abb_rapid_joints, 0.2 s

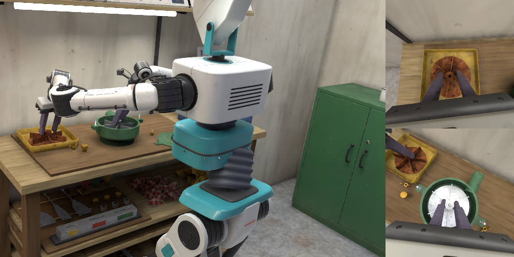R joints 73 9 -75 88 -127 88 58, 540 40 104, 38 12 -92, 27 -96 -2, 27. L joints 73 39 -75 69 -115 70 31, 664 296 60, 37 0 -93, 2 -100 1, 44. Torso joints 312. Base. Camera -802 1047 708, 63 -70 -34, -71 -70 12
T_ROB_R: MoveAbsJ [73.0,9.4,-75.2,88.3,-127.0,87.7,58.0], vmax, fine, tool0;
T_ROB_R: g_MoveTo 27.5;
T_ROB_L: MoveAbsJ [73.2,39.1,-75.0,69.1,-114.6,70.1,31.5], vmax, fine, tool0;
T_ROB_L: g_MoveTo 44.2;
Set_torso [312.4];
Set_base [0.0,0.0,0.0];

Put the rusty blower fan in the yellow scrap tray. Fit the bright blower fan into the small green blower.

T_ROB_R: MoveAbsJ [72.6,9.5,-75.8,88.7,-128.1,87.3,58.5], vmax, fine, tool0;
T_ROB_R: g_MoveTo 0.0;
T_ROB_L: MoveAbsJ [73.2,39.1,-75.0,69.2,-114.5,70.1,31.5], vmax, fine, tool0;
T_ROB_L: g_MoveTo 43.9;
Set_base [-0.2,0.0,0.0];
